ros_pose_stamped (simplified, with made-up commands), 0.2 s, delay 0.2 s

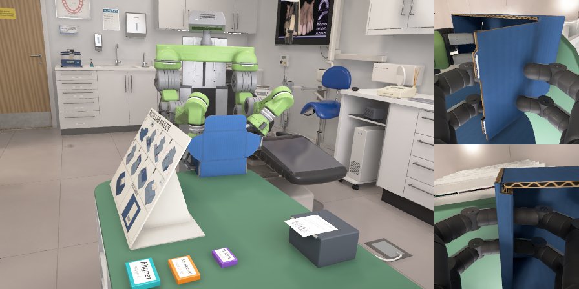R 614 -78 756, 1 1 -100, -15 99 0, 5, tips 19 -10 128, 18 11 127, -18 11 128, -18 -10 128. L 595 89 844, 9 -66 -74, -9 74 -67, 19, tips 18 23 131, 18 -12 125, -18 -11 124, -18 18 126. Base. Camera 1882 -157 1216, -96 12 -27, 11 99 3
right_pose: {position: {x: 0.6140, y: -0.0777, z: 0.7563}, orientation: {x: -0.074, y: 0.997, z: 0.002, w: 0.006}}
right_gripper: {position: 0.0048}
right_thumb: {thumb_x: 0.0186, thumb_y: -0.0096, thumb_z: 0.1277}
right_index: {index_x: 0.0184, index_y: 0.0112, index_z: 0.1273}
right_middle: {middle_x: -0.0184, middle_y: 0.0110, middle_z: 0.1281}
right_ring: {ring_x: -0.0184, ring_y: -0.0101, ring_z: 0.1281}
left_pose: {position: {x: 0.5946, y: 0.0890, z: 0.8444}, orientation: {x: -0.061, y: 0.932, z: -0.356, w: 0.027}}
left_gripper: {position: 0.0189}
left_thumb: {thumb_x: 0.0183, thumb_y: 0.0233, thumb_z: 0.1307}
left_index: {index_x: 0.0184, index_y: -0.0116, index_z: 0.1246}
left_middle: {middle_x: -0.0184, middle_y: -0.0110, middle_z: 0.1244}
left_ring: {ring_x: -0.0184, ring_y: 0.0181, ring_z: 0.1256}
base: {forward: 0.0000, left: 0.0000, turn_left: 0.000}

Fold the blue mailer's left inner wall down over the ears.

right_pose: {position: {x: 0.6114, y: -0.0756, z: 0.7447}, orientation: {x: -0.076, y: 0.997, z: 0.003, w: 0.000}}
right_gripper: {position: 0.0000}
right_thumb: {thumb_x: 0.0184, thumb_y: 0.0048, thumb_z: 0.1177}
right_index: {index_x: 0.0184, index_y: -0.0110, index_z: 0.1116}
right_middle: {middle_x: -0.0184, middle_y: -0.0121, middle_z: 0.1103}
right_ring: {ring_x: -0.0184, ring_y: 0.0161, ring_z: 0.1088}
left_pose: {position: {x: 0.5961, y: 0.0844, z: 0.8652}, orientation: {x: -0.055, y: 0.850, z: -0.523, w: 0.033}}
left_gripper: {position: 0.0461}
left_thumb: {thumb_x: 0.0183, thumb_y: 0.0285, thumb_z: 0.1304}
left_index: {index_x: 0.0184, index_y: -0.0335, index_z: 0.1316}
left_middle: {middle_x: -0.0184, middle_y: -0.0331, middle_z: 0.1315}
left_ring: {ring_x: -0.0184, ring_y: 0.0338, ring_z: 0.1321}
base: {forward: 0.0000, left: 0.0001, turn_left: 0.000}
